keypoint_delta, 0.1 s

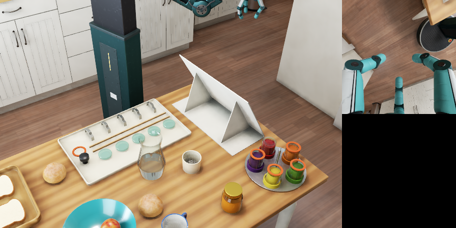R 380 842 1748, 0 100 0, -91 0 42, 65, tips 0 -41 153, 35 20 152, -36 21 152. Base. Camera 1155, 0 65 76, 100 0 0

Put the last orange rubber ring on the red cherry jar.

R500501499t500500500i500499500m500500500 B484500487
